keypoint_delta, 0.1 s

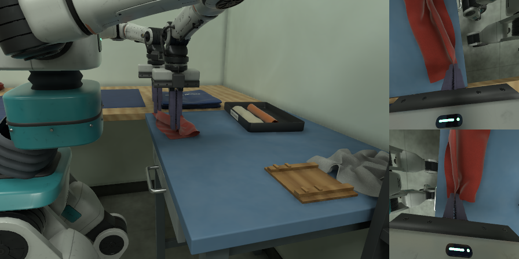R -53 229 743, -2 100 5, 97 0 26, 3. L -133 231 937, 1 100 -6, -97 0 -25, 2. Base. Camera 1087, 1 31 95, 100 -3 0

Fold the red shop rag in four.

R511484503495500499504500501 L513484503505500502496500500 B500500500
